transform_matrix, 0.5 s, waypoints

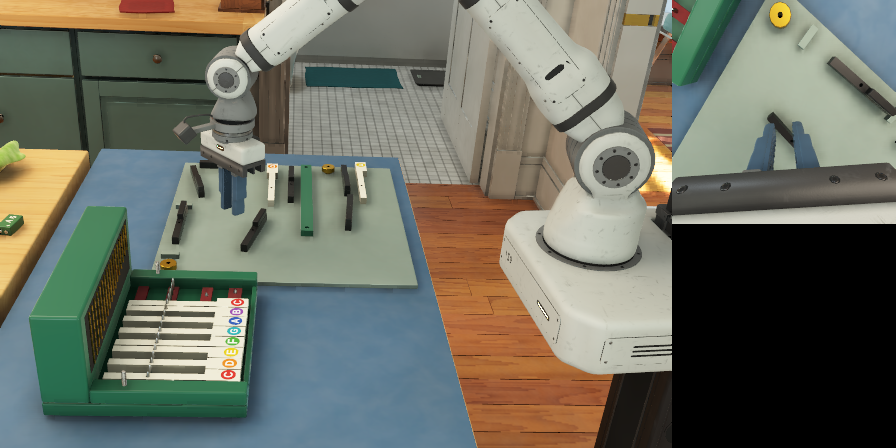R 623 -145 971, 1 1 -100, 59 -80 0, 19. Camera 647 1046 1571, -15 -87 -47, -99 14 5
matrix: 0.805 0.594 0.009 0.623 0.594 -0.805 0.009 -0.145 0.012 -0.001 -1.000 0.971; gripper: 0.019

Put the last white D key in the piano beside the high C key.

matrix: 0.350 0.937 0.005 0.572 0.937 -0.350 0.006 -0.292 0.007 0.002 -1.000 0.969
